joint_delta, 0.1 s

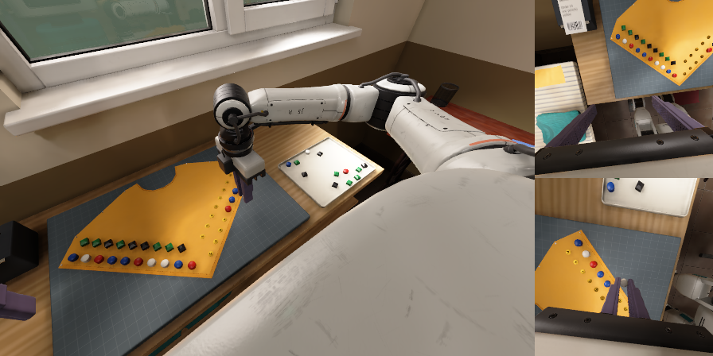R joints 74 46 -79 110 -100 94 -27, 426 -195 878, 0 -1 -100, -100 0 0, 17. L joints 105 59 -81 126 -71 103 -110, 340 230 1040, 0 0 -100, 0 -100 0, 128. Torso joints 356. Base. Camera 132 -47 1322, 52 -39 -76, -60 -80 0

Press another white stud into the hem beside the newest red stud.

R500429494481489506551483 B500500500
